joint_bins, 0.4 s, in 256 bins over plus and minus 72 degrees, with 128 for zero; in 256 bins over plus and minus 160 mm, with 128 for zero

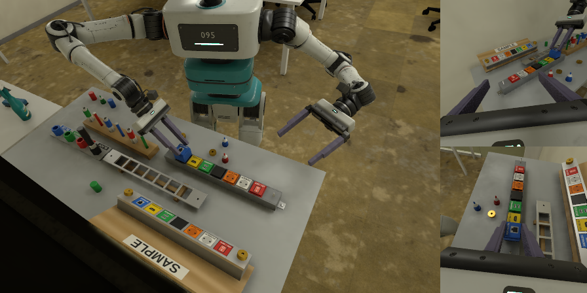R joints 108 51 -120 120 -81 32 -10, 435 -62 97, 20 61 -77, 95 -32 -1, 39. L joints -27 46 37 118 -69 62 -56, 423 320 148, 64 -70 -32, -74 -67 -1, 128. Torso joints 363. Base. Camera 949 248 771, -61 -20 -77, -20 97 -9

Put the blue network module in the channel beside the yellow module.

126 128 127 127 126 127 128 59 128 128 128 128 128 128 128 255 128 128 128 128
